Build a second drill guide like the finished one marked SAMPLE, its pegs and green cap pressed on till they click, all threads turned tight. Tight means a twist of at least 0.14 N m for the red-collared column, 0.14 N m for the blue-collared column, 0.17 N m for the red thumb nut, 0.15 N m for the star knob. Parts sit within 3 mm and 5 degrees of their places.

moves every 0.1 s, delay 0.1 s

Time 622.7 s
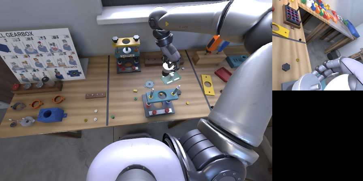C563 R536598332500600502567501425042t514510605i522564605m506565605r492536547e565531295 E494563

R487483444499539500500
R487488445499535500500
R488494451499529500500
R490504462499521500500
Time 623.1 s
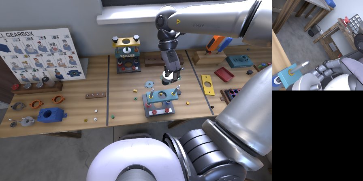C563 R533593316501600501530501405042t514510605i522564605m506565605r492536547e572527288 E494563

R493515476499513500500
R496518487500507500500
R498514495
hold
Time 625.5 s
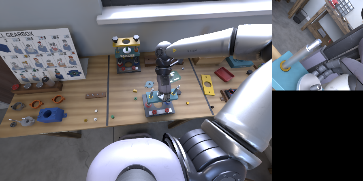C563 R530616305499600498511498401042t513510605i521564605m505565605r492536547e574535292 E494563

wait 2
R499500499t503539487i497479494m499481493
Rt501519497i498490498m500491498
Rt500499500i500501500m501500500
Rt500498500i500502500m501502500
Rt500498500i500503500m500503500
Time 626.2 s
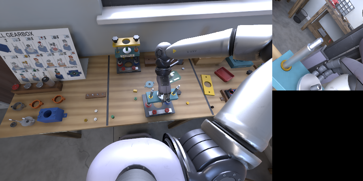C563 R530617305499600498511498401044t513508605i521565605m505566605r492536547e574535292 E494563

Rt500497500i500504500m500504500
Rt500493499i500509500m500509500r500499503
Rt500490499i500513500m500513500r500498505
Rt499493500i499509500m500509500r500498506
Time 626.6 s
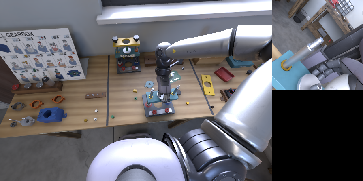C563 R530617305499600498511498401054t513504604i521570605m506571605r492536548e574535292 E494563

Rt499497501r500499505
Rt500501501
R499493500t500502500r500500502
R499484500
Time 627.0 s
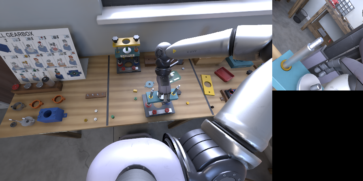C563 R530617305499600498511498401069t513497605i520579606m506580605r492534554e574535292 E494563

R498474499
R497467499500501500500
R497471498
hold
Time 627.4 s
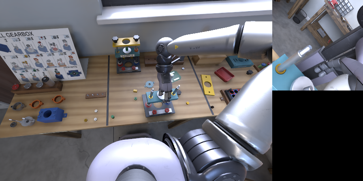C563 R530611305499600498511498401068t513499604i520579606m506580605r492534555e575533290 E494563

hold
R499497500
hold
hold
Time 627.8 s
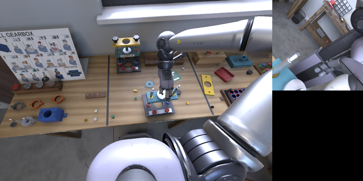C563 R530606305499600498510498401068t513499604i520579606m506580605r492534555e576531288 E494563

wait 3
R499500500
hold
hold
R488493496500501500500t500506500i500495500m500495500
R475488492500502500500t500512500i500489500m500488500
R458488487501503500500t500512500i500489500m500488500
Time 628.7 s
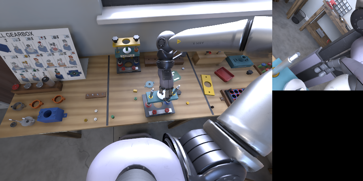C563 R529606305499600497510498400066t513500604i520578606m506579606r492534555e575531288 E494563

R444495483501505500500t500512500i500489500m500488500
R435504480501506500500t500501500i500499500m500499500e466503524
R430512479500507500500t500511499i500495500m500494499r500500499e466516532
R428516478500508500500t500501500i500496500m500496500r500500501e466528536
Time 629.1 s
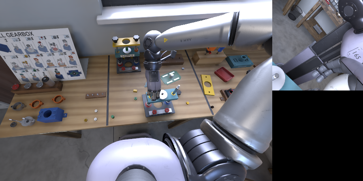C563 R517603302499600499506499400041t513512605i520566606m506566606r492534555e566528292 E494563

R428519478500509500500t500504500i500495500m500495500e463534537
R427522478500509501500t500508499i500495499m500496499r500499500e459538535
R428525478500509501500t502525493i499487497m499488496r500500498e453535530
R431531478500509501500t500505499i500496499m500497499r500500499e450538526
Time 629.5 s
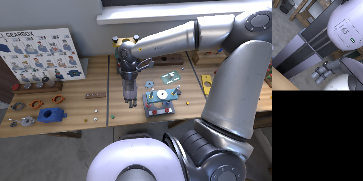C563 R492609294501600499497499400031t513518604i520561605m506561605r492534556e555537303 E494563

R436537480501508501500t500493501i500503500m500503501r500500501e448536520
R447544483501507501500
R459548487501506501500i500504501
R474548491
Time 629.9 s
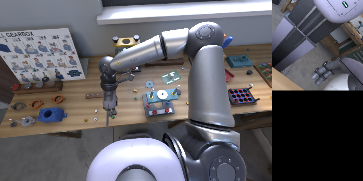C563 R472620288501600499488499401026t513521604i520559605m505560605r492534555e539548311 E494563

R485543495
R494530497
R498516498500501500500
R499506499
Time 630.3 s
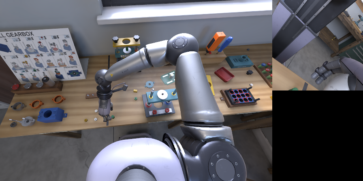C563 R465634286500600500485500401030t513518604i520561605m505561605r492534556e531556312 E494563

hold
hold
hold
R501508499
R501517499
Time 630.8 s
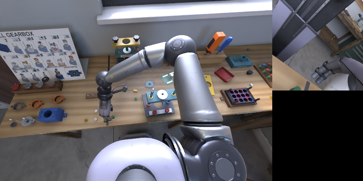C563 R465636286500600500484500401030t513518604i520561605m505561605r492534556e530557313 E494563

R502525499
R501529499
R501527499
R501522499
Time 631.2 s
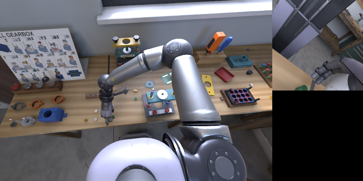C563 R465642286500600499484500401030t513518604i520560605m505561605r492534556e529561313 E494563

R500514499
hold
hold
hold
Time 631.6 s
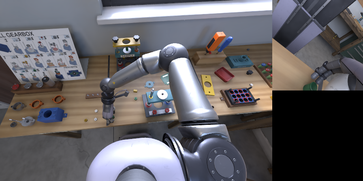C563 R465648286500600499484500401030t513518604i520560605m505561605r492534556e528565313 E494563

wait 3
Rt500508500i500492500m500492500
Rt500512500i500488500m500488500
Ri500489500m500488500
Rt500502500i500499500m500499500r500500499
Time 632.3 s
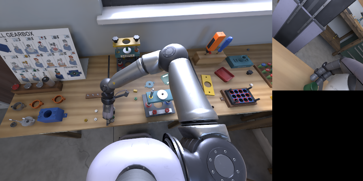C563 R465648286500600500484500401019t513523604i520555605m505555605r492534556e528565313 E494563

Rt500503499i500499499m500499499r500500498
Rt500506499i500497499m500498499r500500497
R500493500
R501481500t500504499m500497499r500500498
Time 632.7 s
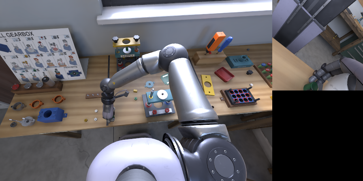C563 R465648286500600500484500401011t513527604i520551605m505551605r492534554e528565313 E494563

R506467498r500500498
R514457495
R528453491r500501498
R542452486
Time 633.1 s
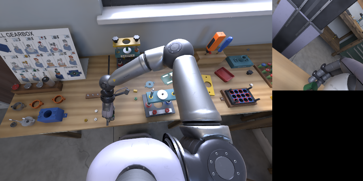C563 R467640286500600500484500401010t513527604i520550605m506551605r492534551e531559313 E494563

R555454483
R563458482
R567461485
R569463492
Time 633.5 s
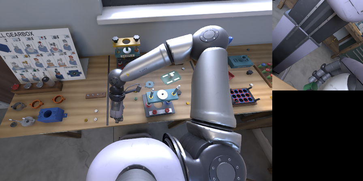C563 R482625282500600500484500401010t513527604i520550605m506551605r492535550e548548310 E494563

R568463502
R566462515
R562463528
R557464539
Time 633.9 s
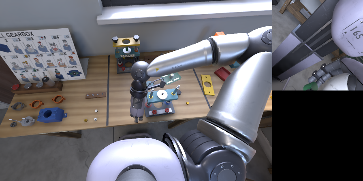C563 R504614281500600500484500401010t513527604i520550605m506551605r492535550e572543298 E494563

R551467546
R547471550
R540479547
R533490540
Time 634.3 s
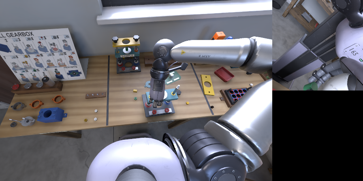C563 R521603295499600500484500401010t513527604i520550605m506551605r492535550e586544287 E494563

R523503528
R514515517
R506519508
hold
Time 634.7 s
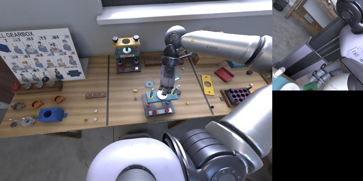C563 R530602305500600499484499401010t513527604i520550605m506551605r492535550e588546286 E494563

R500507501
hold
hold
hold
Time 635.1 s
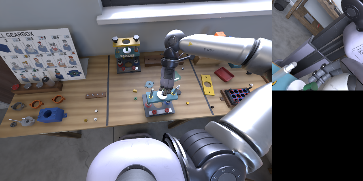C563 R531606306500600500484500401010t513527604i520550605m506551605r492535550e588547286 E494563

R498502500
R497505500501500499500t501505499i499498499
R497508500
R497510500
R498514500
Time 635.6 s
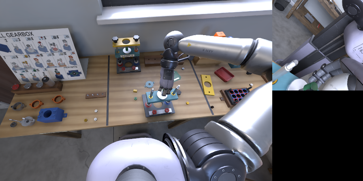C563 R530607306501600500484500401010t513528604i520550605m506551605r492535550e587547287 E494563

R499516499
R499513499
R499508499
hold
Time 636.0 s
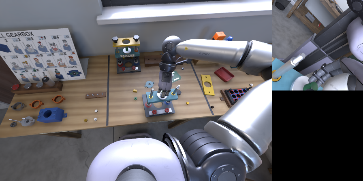C563 R530612306501600500484500401010t514528604i520550605m506551605r492535550e587548288 E494563

hold
hold
Rt500503499m500499500
Rt500501500i500499500
Rt500499500i500501500m500501500
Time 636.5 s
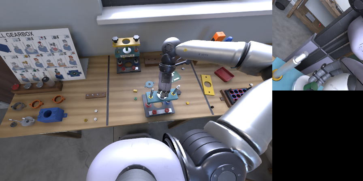C563 R530613306501600500484501401010t514528604i520550605m506551605r492535550e587549288 E494563

Rt500498500i500502500m500502500
Rt500497500i500504500m500504500
Rt500497500
R499500499i500503500m500503500r500500501
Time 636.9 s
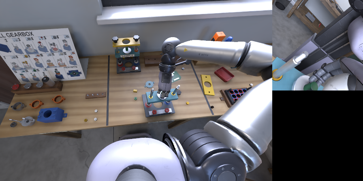C563 R530613306501600500484501401014t513526604i520552605m506553605r492535550e587549288 E494563

Ri500502500r500499503
Rt499499500r500499504
Rr500499504
R499498500
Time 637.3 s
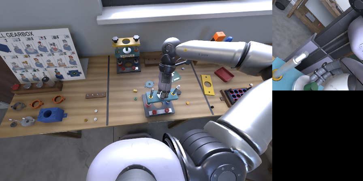C563 R530613306501600500484501401019t513523605i520555605m506556605r492534553e587549288 E494563

R499490500
R499482500500500501500
R499482499
hold
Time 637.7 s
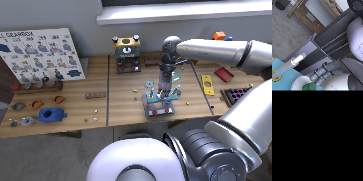C563 R530611306501600501484501401020t513523605i520555605m506556605r492534555e587548288 E494563

hold
hold
hold
R499500500t500505500i500496500m500496500
